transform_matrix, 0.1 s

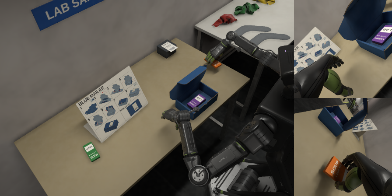R 597 -378 926, 25 -4 -97, 22 97 2, 53, tips 16 12 125, 21 79 125, 4 80 126, -13 75 121, -27 90 109. L 480 264 968, 5 -1 -100, -94 34 -5, 82, tips 15 2 125, 21 -95 126, 4 -95 125, -12 -95 122, -28 -96 106. Base. Camera -39 952 2186, 47 -45 -76, -75 -66 -7
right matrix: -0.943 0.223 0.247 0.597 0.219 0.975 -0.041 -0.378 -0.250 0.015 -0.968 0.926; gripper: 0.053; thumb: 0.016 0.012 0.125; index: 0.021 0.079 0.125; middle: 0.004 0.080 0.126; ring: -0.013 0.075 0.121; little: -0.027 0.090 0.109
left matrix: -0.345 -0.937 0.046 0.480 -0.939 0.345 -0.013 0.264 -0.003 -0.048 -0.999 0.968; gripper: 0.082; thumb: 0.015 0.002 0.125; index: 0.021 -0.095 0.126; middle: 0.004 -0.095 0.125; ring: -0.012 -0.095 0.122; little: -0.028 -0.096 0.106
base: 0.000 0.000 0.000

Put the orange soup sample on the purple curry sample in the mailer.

right matrix: -0.915 0.302 0.268 0.585 0.317 0.949 0.010 -0.363 -0.251 0.094 -0.963 0.973; gripper: 0.038; thumb: 0.015 0.032 0.122; index: 0.021 0.069 0.124; middle: 0.004 0.073 0.125; ring: -0.012 0.072 0.121
left matrix: -0.345 -0.937 0.046 0.479 -0.939 0.345 -0.013 0.264 -0.004 -0.048 -0.999 0.968; index: 0.021 -0.096 0.126; little: -0.028 -0.096 0.107
